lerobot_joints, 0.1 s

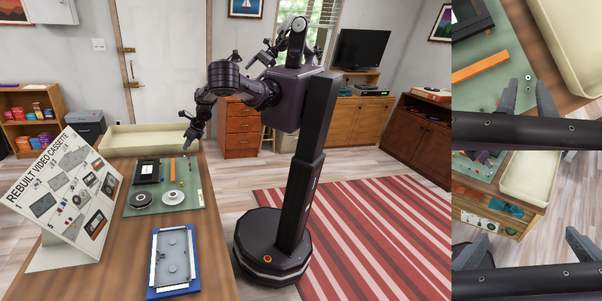R joints 130 68 -65 146 -65 32 -62, 325 -47 387, 40 59 -71, 92 -28 29, 110. L joints 27 118 -43 143 -49 -19 -31, 359 410 91, 40 17 -90, 39 -92 0, 25. Torso joints 728. Base. Camera -420 1036 642, 56 -66 -50, -75 -66 4
{"right_j1.pos": 129.7, "right_j2.pos": 67.7, "right_j3.pos": -64.6, "right_j4.pos": 146.1, "right_j5.pos": -64.7, "right_j6.pos": 32.5, "right_j7.pos": -62.3, "right_grip.pos": 100, "left_j1.pos": 26.6, "left_j2.pos": 117.8, "left_j3.pos": -43.5, "left_j4.pos": 143.0, "left_j5.pos": -49.0, "left_j6.pos": -19.1, "left_j7.pos": -30.9, "left_grip.pos": 23, "t1.pos": 728.1, "forward.pos": 0.0, "left.pos": 0.0, "turn_left.pos": 0.0}

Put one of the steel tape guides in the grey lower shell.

{"right_j1.pos": 129.6, "right_j2.pos": 67.8, "right_j3.pos": -64.6, "right_j4.pos": 146.1, "right_j5.pos": -64.7, "right_j6.pos": 32.5, "right_j7.pos": -62.3, "right_grip.pos": 100, "left_j1.pos": 24.4, "left_j2.pos": 115.9, "left_j3.pos": -48.0, "left_j4.pos": 141.9, "left_j5.pos": -42.9, "left_j6.pos": -23.3, "left_j7.pos": -37.3, "left_grip.pos": 23, "t1.pos": 728.2, "forward.pos": 0.1, "left.pos": 0.0, "turn_left.pos": 0.0}
